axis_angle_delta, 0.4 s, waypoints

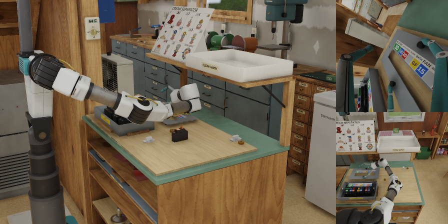R 701 71 948, 0 91 -42, -1 -42 -91, 162, tips 0 -67 204, 88 43 198, -87 43 197. Base. Camera -300 -1802 1558, 46 84 -30, 88 -48 -1

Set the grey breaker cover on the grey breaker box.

position: -5.6 0.1 6.4; rotation: -0.94 -0.34 0.01 0.1; gripper: 14.7; thumb: 0.0 0.0 0.0; index: -2.8 -0.9 0.7; middle: 2.7 -0.9 0.7
base: 0.0 0.0 0.0
